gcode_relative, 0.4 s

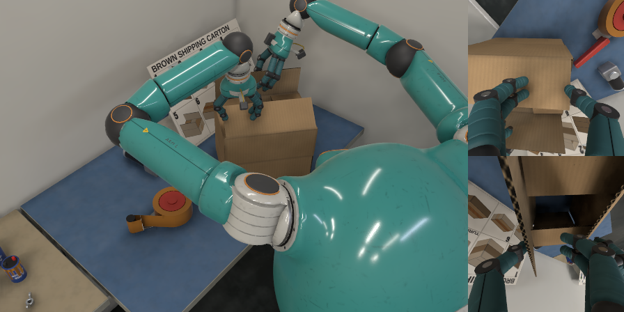R 558 42 1087, -7 51 -86, -99 4 11, 48, tips 0 -35 146, 12 30 146, -12 30 147. L 449 138 1065, 21 -9 -97, 16 99 -6, 56, tips 0 38 146, 12 -35 147, -12 -35 147. Base. Camera -433 412 1786, 70 -20 -69, -28 -96 0

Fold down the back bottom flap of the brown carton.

T1 G91 G1 X-30.3 Y3.3 Z-7.6 A0.0 B0.0 C0.0 S32.5
T1 M100 (thumb) 0.0 2.2 -0.7
T2 G91 G1 X8.3 Y-1.0 Z-11.7 A1.2 B-0.4 C1.3 S53.7
T2 M100 (thumb) 0.0 -1.4 -0.5
